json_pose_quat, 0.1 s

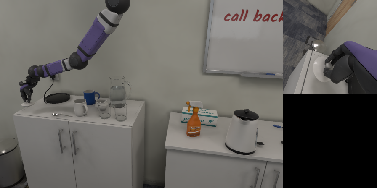R 538 391 88, 0 0 -100, 92 40 0, 12, tips 15 35 121, 24 61 122, 6 62 123, -8 28 65, -17 31 57. Base. Camera -927 518 607, 77 -54 -35, -57 -82 1
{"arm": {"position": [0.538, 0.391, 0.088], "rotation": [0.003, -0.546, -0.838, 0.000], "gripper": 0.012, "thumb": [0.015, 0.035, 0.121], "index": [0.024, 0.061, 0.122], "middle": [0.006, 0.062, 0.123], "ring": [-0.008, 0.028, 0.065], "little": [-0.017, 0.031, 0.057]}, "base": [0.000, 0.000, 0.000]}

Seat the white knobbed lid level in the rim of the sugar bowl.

{"arm": {"position": [0.538, 0.391, 0.109], "gripper": 0.000, "thumb": [0.016, 0.048, 0.116], "index": [0.023, 0.055, 0.121], "middle": [0.006, 0.055, 0.120], "ring": [-0.008, 0.029, 0.064], "little": [-0.016, 0.031, 0.058]}}
